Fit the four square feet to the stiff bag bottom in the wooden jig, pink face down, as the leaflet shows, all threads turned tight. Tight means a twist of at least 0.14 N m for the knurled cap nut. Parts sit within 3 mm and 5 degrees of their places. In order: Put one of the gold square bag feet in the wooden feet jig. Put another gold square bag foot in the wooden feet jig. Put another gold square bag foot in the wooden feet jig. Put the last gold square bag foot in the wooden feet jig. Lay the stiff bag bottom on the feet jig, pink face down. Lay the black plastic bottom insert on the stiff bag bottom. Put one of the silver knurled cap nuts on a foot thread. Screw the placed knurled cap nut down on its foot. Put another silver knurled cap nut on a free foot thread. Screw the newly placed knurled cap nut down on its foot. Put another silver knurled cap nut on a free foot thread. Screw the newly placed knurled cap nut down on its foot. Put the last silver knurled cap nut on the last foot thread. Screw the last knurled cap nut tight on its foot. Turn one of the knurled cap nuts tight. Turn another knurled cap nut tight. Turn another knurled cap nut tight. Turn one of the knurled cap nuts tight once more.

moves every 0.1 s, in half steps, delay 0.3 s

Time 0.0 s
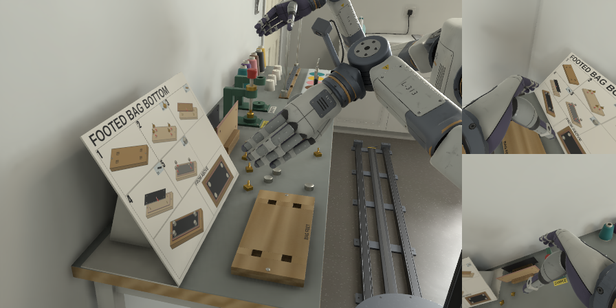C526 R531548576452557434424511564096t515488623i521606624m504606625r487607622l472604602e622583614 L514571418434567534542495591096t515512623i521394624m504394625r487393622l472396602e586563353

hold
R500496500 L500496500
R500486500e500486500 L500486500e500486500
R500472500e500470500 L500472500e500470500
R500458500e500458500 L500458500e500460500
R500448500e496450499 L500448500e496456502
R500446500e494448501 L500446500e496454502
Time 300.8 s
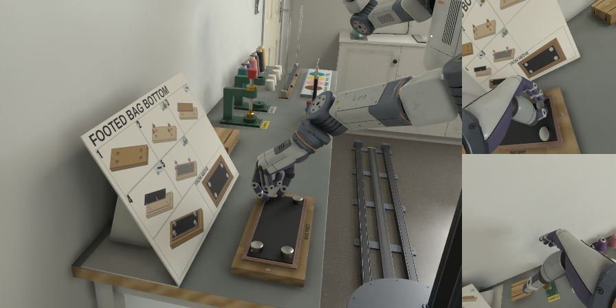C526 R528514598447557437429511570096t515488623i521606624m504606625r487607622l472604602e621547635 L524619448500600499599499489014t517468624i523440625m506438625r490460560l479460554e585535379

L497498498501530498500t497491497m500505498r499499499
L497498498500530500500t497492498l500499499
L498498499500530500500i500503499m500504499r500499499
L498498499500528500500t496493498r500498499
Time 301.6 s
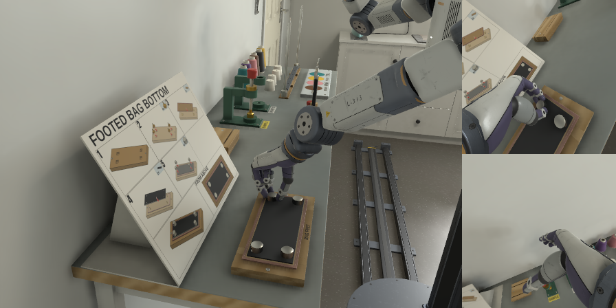C526 R528514598447557438429511570096t515488623i521606624m504606625r487607622l472604602e621547635 L524619448500600500571500430015t516468624i524440625m507437626r490458556l478458551e582520380

L496498499502528501500t497493498
L496498499502526501500t498490497i499504499m499505498e520542485
L497498500501526498500t498487496i499506498m499507497
L496498499500528500500t499487496r500500499
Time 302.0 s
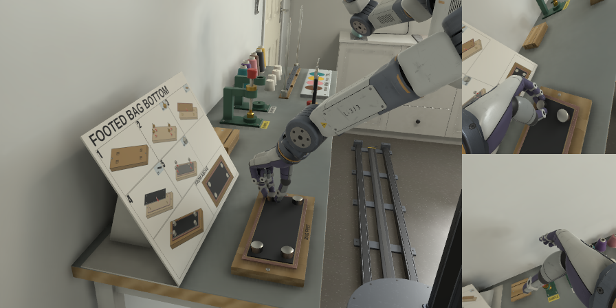C526 R528514599447557437429511570096t515488623i521606624m504606625r487607622l472604602e621548635 L524619448500600499555500417015t515469624i524440625m507437625r490457556l478458551e581521381

L496498499500528500500e506532499
L496498499500536500500m500506498l500500499
L496498499500564500500t498487496
L496498499500590500500
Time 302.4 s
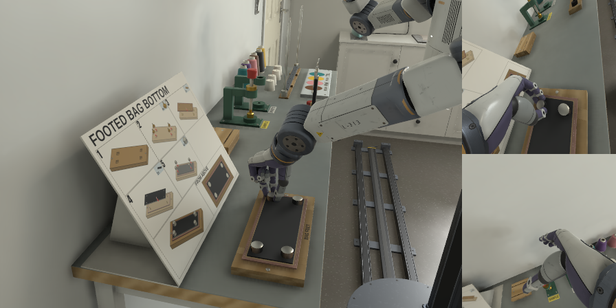C526 R528514598447557437429511570096t515488623i521606624m504606625r487607622l472604602e621547635 L524619448500600500540500408014t516468624i524440625m506438625r490457557l478458552e583528379

L494498501501606498500
L494498501501614498500t498489497
L496498502501618498500e431512590
L496498502498620499500
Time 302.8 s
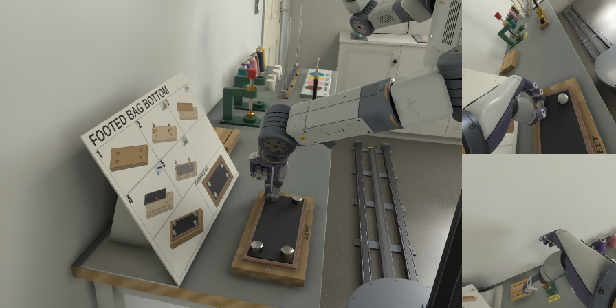C526 R528514598447557438429511570096t515488623i521606624m504606625r487607622l472604602e621547635 L524619447499600499495499400014t516467624i525440625m506437625r490457556l478458551e580536383

L498498503498620499500t498490497i498505499
L498498503498620499500t497491498e452490589
L498498503498620499500t497492498m500506498e461478578
L499498502497616500500m500504498
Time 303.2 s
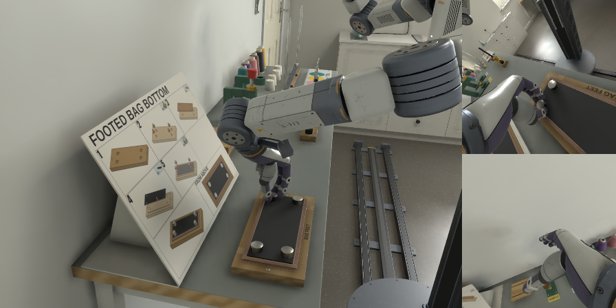C526 R528514598447557438429511570096t515488623i521606624m504606625r487607622l472604602e621547635 L523619447499600501423500436014t516467624i525439625m506437625r490457556l478458551e567539400

L500498500498576499500t497494498i499505499m500503499
L498498499498532499500t497495498i500504498m500502499
L498498499498506499500t497496499i500504499m501501500r500500501l501500501
Lt497497499r500500502l501501502
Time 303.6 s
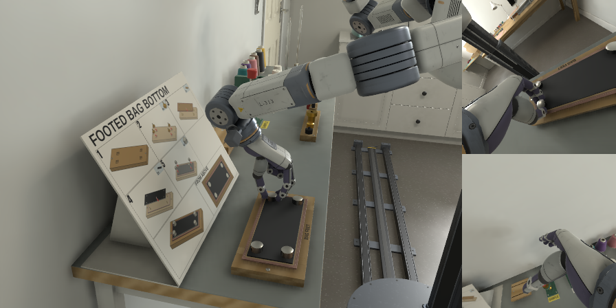C526 R528514599447557438429511570096t515488623i521606624m504606625r487607622l472604602e621547635 L523619448500600501401500515014t515467624i524438626m506438625r490457556l478458551e559537415

Lt498495498i499505498m501502499
L500500500499486502500t499497499i499503499m500502499r500500501l500500501
L498500499499460502500t501499500i500500499m499501500r500500499l500499499e504500488
L498500499500432500500t501502500i500498500m499498500
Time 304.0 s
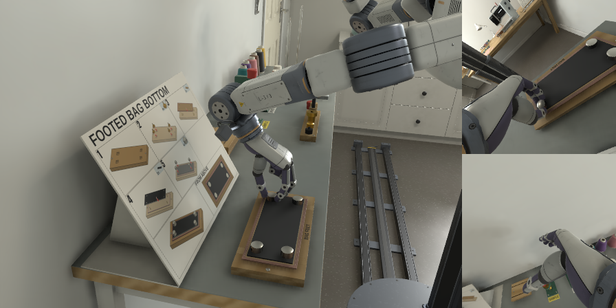C526 R527514598447557438429511570096t515488623i521606624m504606625r487607622l472604602e621547635 L523619448501600500404500529016t514468624i524438626m506437625r490457557l478459552e558536417

L500500500500412500500t501504500i500496500m500496500
L503500500500402500500t501505500i500495500m500496499r500500499l500500499e525508443
L501500498502398501500
L501500498502396501500r500501502l501502502e542498421
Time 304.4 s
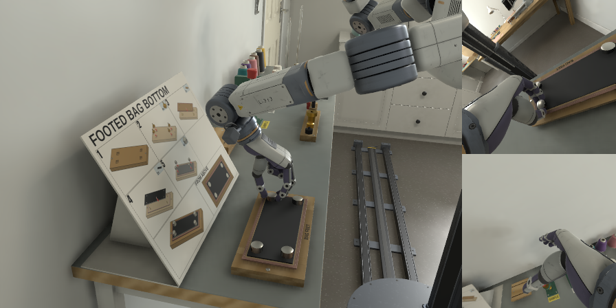C526 R528514598447557437429511570096t515488623i521606624m504606625r487607622l472604602e621547635 L523618447500600500400500502017t514469624i524437625m506436626r490457557l478458552e559537414

L503500500503398500500r500503504l500501503
L503498500503398500500t500501500i499500500r500502507l501502506
L503500500502398501500r500501504l500501504e559486422
L502500501502404501500r500500503
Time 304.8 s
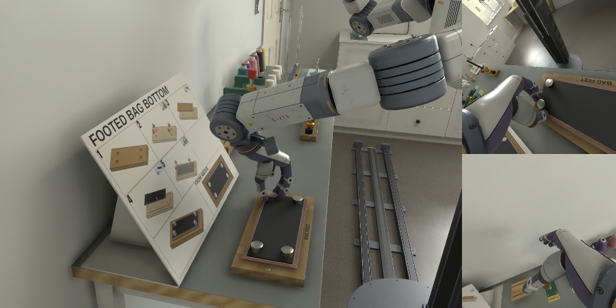C526 R527514598447557437429511570096t515488623i521606624m504606625r487607622l472604602e621547635 L523619447500600499418499443026t515473624i524432625m506432625r490457556l478458551e566538401

L502500501502418501500r500500502l500500502
L502500501502444501500
L502500501500470500500r500500502
L500500500r500500502l501500502
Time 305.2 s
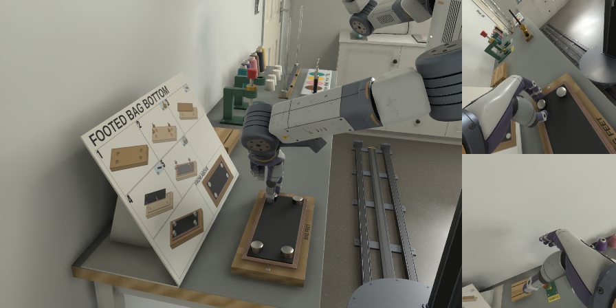C526 R527514598447557437429511570096t515488623i521606624m504606625r487607622l472604602e621547635 L523619447500600500478500403027t515474624i524432625m506432625r490460562l478461556e578536385

hold
L500500500
hold
hold
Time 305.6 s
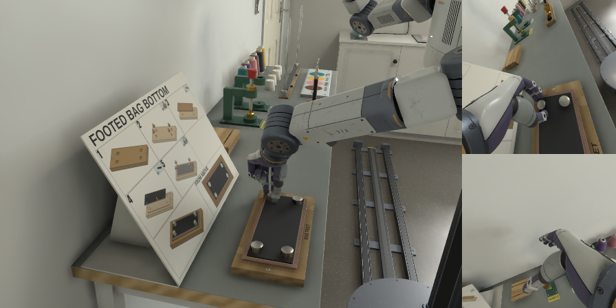C526 R528514598447557437429511570096t515488623i521606624m504606625r487607622l472604602e621547635 L523618447500600500513500401027t515474624i523432625m506432625r490460565l478461558e582534381

Lt500490500i500510500m501510500
L502500501t501496500i500501500m500501500
Lt501486496i499506498m500506498r500499498l500500498
Lt500498499i500502499m500501499r499500500l500501500
Lt501486496i499509498m500508498r500500499l500500499
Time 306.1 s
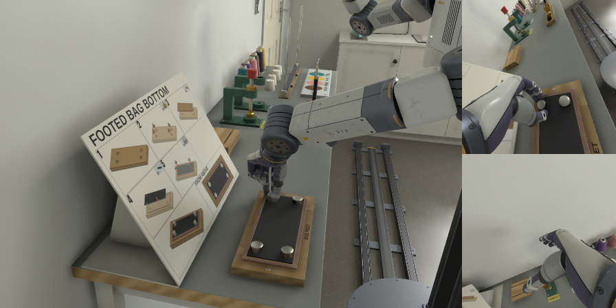C526 R528514598447557437429511570096t515488623i521606624m504606625r487607622l472604602e621547635 L523618447500600500512500401019t515470624i524436626m506436625r490460566l479461560e582534381

L502500501500502500500t503476492i499514497m499512496r500500497l500500498
L500500500500512500500t504469487i498516495m499515494r500500497l501500497
L500500500500522500500r500500497l501499497e488500511
L500500500500526500500t504469486i497515494m500514494r500500497l501499498
L499500502500528500500t503470487l500500498
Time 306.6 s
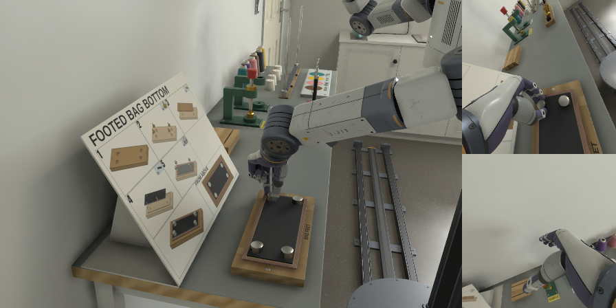C526 R528514598447557437429511570096t515488623i521606624m504606625r487607622l472604602e621547635 L524619447500600500511500401013t515468624i524439625m506439624r490460563l479461558e582534381

L500500500500528500500r500500497l500500498
L502500501500528500500
L502500501500528500500t500471487m500512494r500499497l500499498
L502500501500528500500t499472488m500511495l500499498
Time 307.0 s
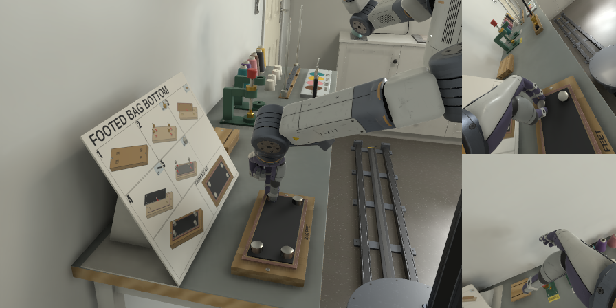C526 R527514598447557438429511570096t515488623i521606624m504606625r487607622l472604602e621547635 L523619447500600500492500400012t517467624i524439625m506440624r490460560l479460555e580535384

L503500500500528500500
L503500500498528499500t498473489i497515495r499499499l500499499
L500500500498528499500m500510495l500499499
L500500500500528500500t497474489i497514495r499499499e480498522
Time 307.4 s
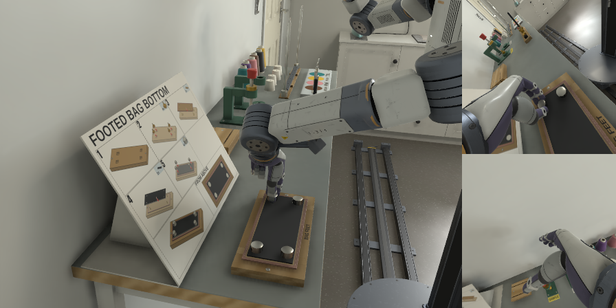C526 R527514598447557438429511570096t515488623i521606624m504606625r487607622l472604602e621547635 L523619447500600501475500403012t519467624i524439625m506441624r490459558l479460552e577537387

L503500500500528500500r500499499
L503500500500528500500
L501500498498528499500t496475489m500509496r500499499
L501500498498528499500
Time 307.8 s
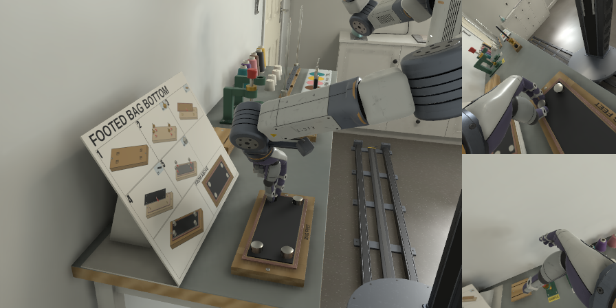C526 R527514598447557437429511570096t515488623i521606624m504606625r487607622l472604602e621547635 L523619447500600501454500411013t519467624i524438626m505441624r490458556l478458551e573537391

L501500498500528500500
L501500498500526500500t495475489i498516494
L501500498500518500500
Lt494475490m501510496
